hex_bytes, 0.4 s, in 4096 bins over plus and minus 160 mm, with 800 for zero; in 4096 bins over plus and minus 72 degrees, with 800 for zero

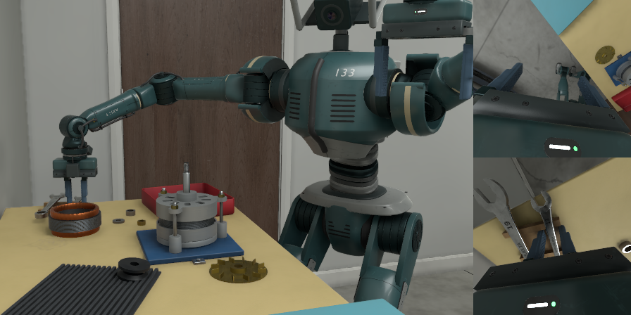R -440 361 1388, 0 100 0, 99 0 12, 27. L 266 25 749, 0 100 0, -78 0 62, 110. Base. Camera 381, 0 17 99, 100 -1 0

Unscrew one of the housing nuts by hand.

7FA8047378017FA7F4C07800800800800800800000800800800
